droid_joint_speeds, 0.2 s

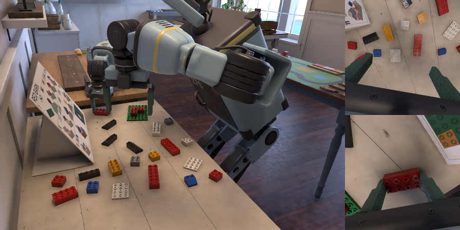R joints 128 53 -110 110 87 -74 -3, 492 -272 18, 1 0 -100, 86 -51 0, 62. L joints 144 45 -92 104 -73 99 -61, 494 218 239, 0 0 -100, -85 52 0, 110. Torso joints 309. Base. Camera 682 893 561, -39 -81 -44, -91 42 3

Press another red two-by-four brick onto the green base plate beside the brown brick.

[0.18, 0.05, 0.13, 0.22, 0.14, -0.23, 0.09, 0.52, 0.00, 0.00, 0.00, 0.01, 0.00, 0.00, 0.00, 0.00, 0.000, 0.000, 0.000, 0.00]
